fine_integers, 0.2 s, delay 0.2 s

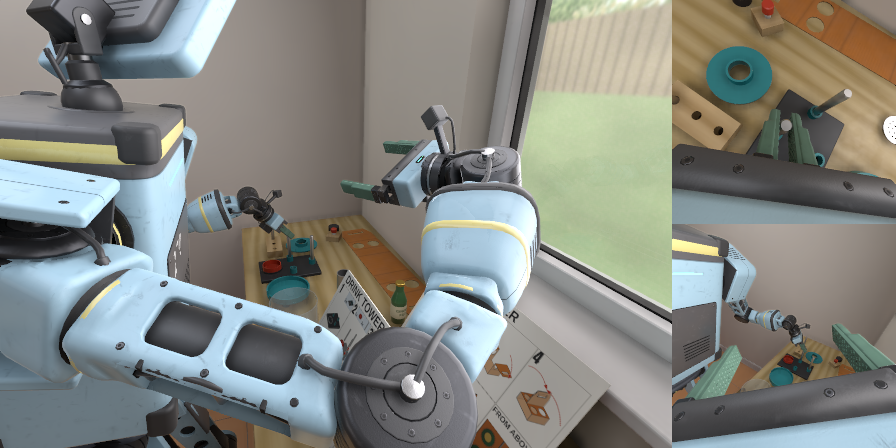R 414 -46 497, -44 89 -7, 81 43 41, 110. L 348 538 119, 61 22 -76, 34 -94 0, 12. Base. Camera 192 -586 641, 26 88 -40, 96 -29 -1
41444,-4564,49651,-6035,-16717,-11452,11000,34762,53830,11859,-27982,-4959,-10284,1173,0,0,0

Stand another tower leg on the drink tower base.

41517,-4506,49605,-6043,-16712,-11443,11000,34738,53771,10367,-28039,-5002,-10259,0,10,4,-2
